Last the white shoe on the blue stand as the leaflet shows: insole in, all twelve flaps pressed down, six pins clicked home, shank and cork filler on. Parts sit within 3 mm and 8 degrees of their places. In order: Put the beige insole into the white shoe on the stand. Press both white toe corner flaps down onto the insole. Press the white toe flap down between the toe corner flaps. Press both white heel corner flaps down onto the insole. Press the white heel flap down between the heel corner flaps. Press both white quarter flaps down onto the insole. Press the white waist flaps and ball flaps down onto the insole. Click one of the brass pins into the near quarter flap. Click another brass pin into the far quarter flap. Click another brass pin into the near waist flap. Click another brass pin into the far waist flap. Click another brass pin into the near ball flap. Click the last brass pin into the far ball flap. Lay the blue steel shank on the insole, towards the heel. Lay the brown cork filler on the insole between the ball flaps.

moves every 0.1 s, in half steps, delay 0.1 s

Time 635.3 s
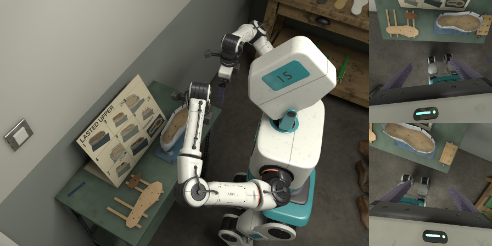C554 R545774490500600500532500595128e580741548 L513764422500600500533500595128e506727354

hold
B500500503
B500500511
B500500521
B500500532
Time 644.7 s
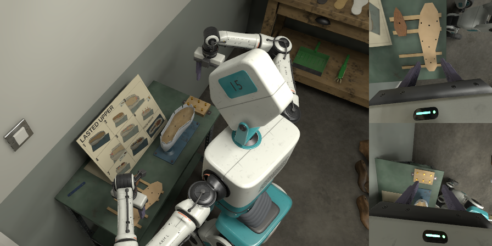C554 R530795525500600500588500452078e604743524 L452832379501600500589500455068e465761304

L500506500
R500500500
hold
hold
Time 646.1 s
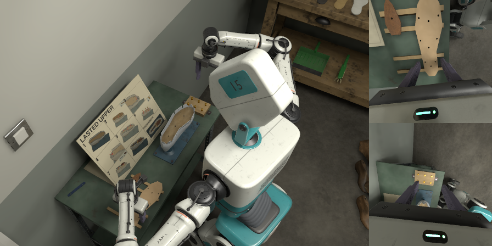C554 R530795525500600501587500450078e603743524 L452841378500600500590500456068e464761305

hold
L500500500500500500460
L500500500500500500460
L500500500500500500460
hold
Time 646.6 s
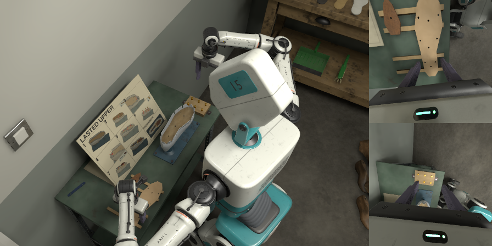C554 R530795525500600501587500450078e603743524 L451841378500600500590500456058e465761305

L500500500500500500460
L500500500500500500490
L500500500500500500490
L500498500500500500490
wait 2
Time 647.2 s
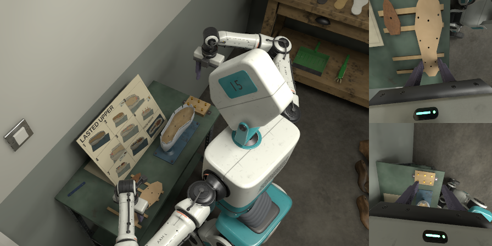C554 R530795525500600501587500450078e603743524 L451841378500600500590500456048e465761305

hold
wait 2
L499476502
L501448502
L508420508
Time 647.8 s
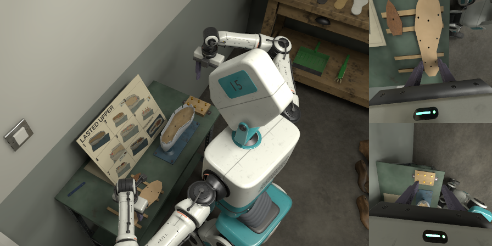C554 R530795525500600501587500450078e603743524 L451837378500600500590501456048e465761305

L516404517
L527402530
L536408543
L543420557
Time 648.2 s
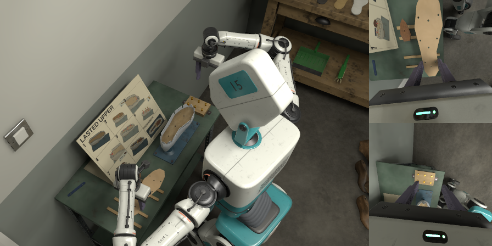C554 R530795525500600501587500450078e603743524 L457814385499600500590501456048e459760310

L551434567e437470583
L556452579e436460601
L558468587e442458611
L559486592501502498500
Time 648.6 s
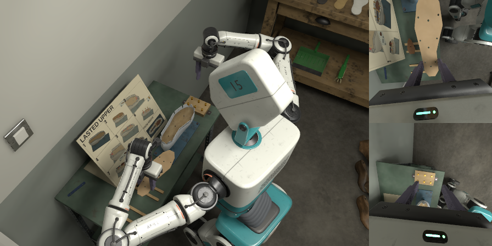C554 R530795525500600501587500450078e603743524 L468803401499600500590501456048e445752332

L559496592
L560502594
L560504594
L560504594e502472620
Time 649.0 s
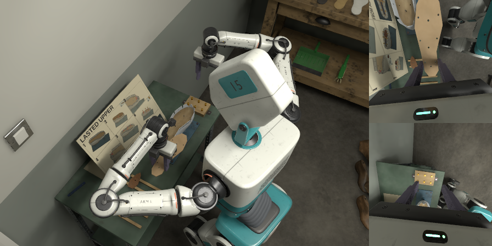C554 R530795525500600501587500450078e603743524 L481802422499600499589500455048e440746361

L558502594
L558502596
L558504596
L556502593
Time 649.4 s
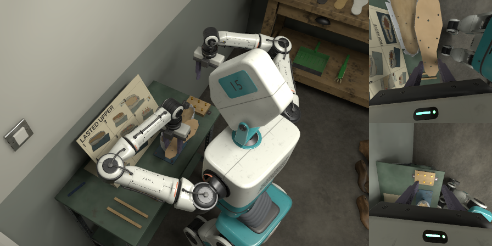C554 R530795525500600501587500450078e603743524 L494803442499600499589500455048e444742387

L554502586
L541502566
L526502544
L513502522
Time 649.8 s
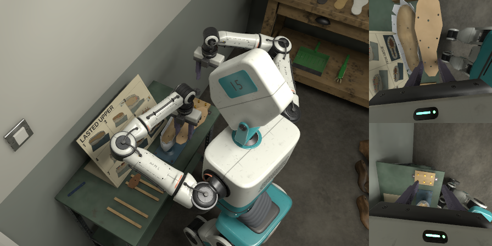C554 R530795525500600501587500450078e603743524 L503803456499600499589500455048e451741401

Le503494503
L499500502
hold
hold
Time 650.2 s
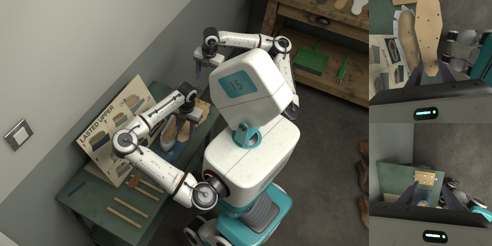C554 R530795525500600501587500450078e603743524 L504803457500600500589500455048e452740403

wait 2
L478496507496500501500
L453492513493500504500
L435490518488498507500
L427492520487498509500
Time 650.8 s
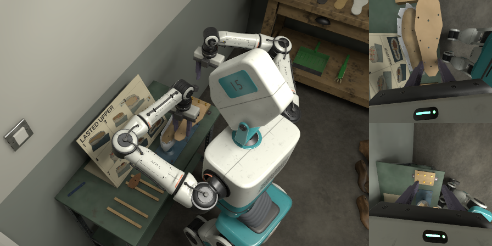C554 R530795525500600501587500450078e603743524 L497802459498600496589500455048e452740403

L442506516490500508500
L464520509495500505500
L484522504
L496520501499500502500
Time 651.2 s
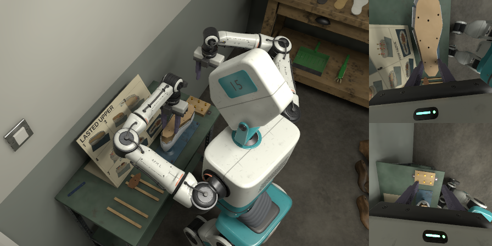C554 R530795525500600501587500450078e603743524 L486804462494599489590500456048e453742405

L500516500
L501514502500500500514
L500508500500500500508
L500502500
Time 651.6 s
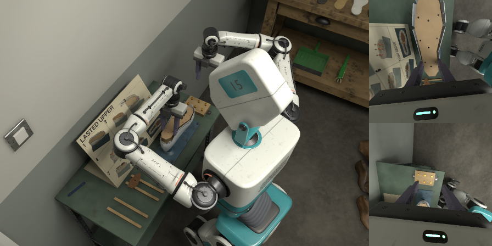C554 R530795525500600501587500450078e603743524 L486808462493599489590501456048e452743405

hold
hold
hold
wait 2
L493486486
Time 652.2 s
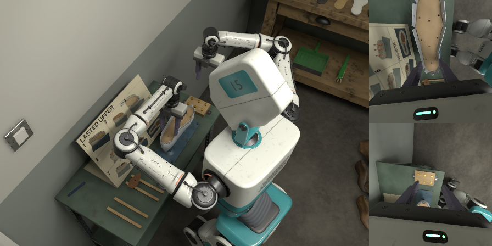C554 R530795525500600501587500450078e603743524 L486808462493599489590501456056e453743405

L486474467502502499500e483480462
L473480439505502497500
R499500498 L460494415505502497500
R489502487 L455500403505502497500
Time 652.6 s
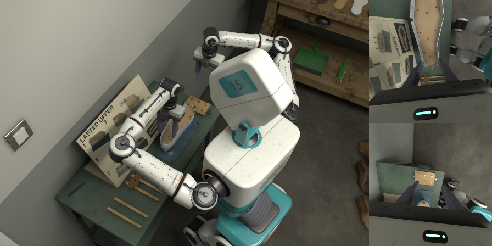C554 R530795525500600500587500450078e603743524 L482804453494599491589501455056e446742391

R477506469e482490497 L455502402503504497500
R462512449 L455502402503504497500
R451516435 L454500401503502497500
R446518428 L454502401503502497500e497516371
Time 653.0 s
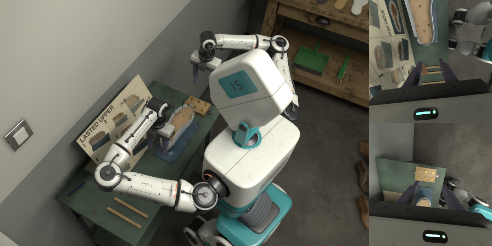C554 R524797517500600501587500450078e596741524 L472804431496600496588501452056e440746364

R446518428 L455502403503504497500
R450516431 L456500406503504497500
R452516438 L459500411503502497500
R465512454 L470500432
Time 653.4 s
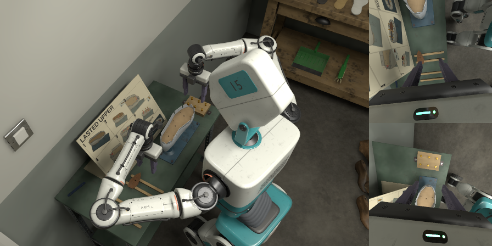C554 R513800503500600501587500450078e585740522 L463804413499600499587501451056e442750343

R478508472 L481500456501502498500
R490504489 L490500481
R497500497
hold
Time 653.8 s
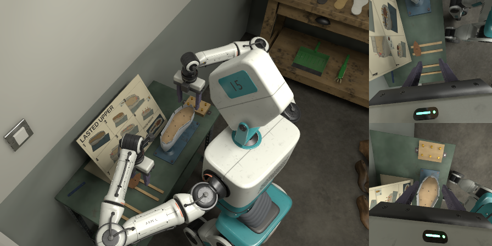C554 R508802496500600501587500450078e579741520 L459804402500600501586500450056e447754329

hold
hold
hold
hold
R505510505
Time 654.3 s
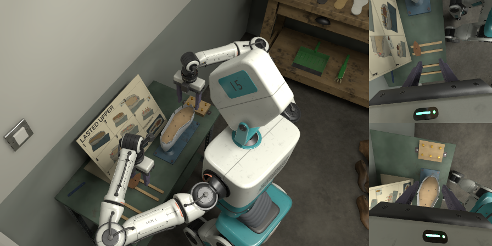C554 R508802496500600501587500450078e579741520 L459804402500600501586500450056e446754329

R512522511499502502500
R511524513
R510520511
R505526505
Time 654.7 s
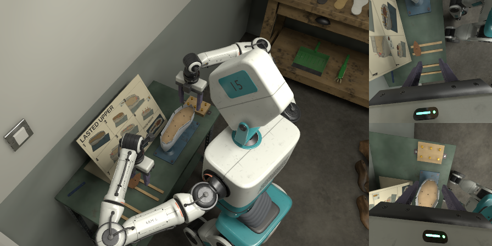C554 R510806498499600500586501450078e582743522 L459804402500600501586500450056e446754329

R501532502e501508502
R500522500
hold
hold
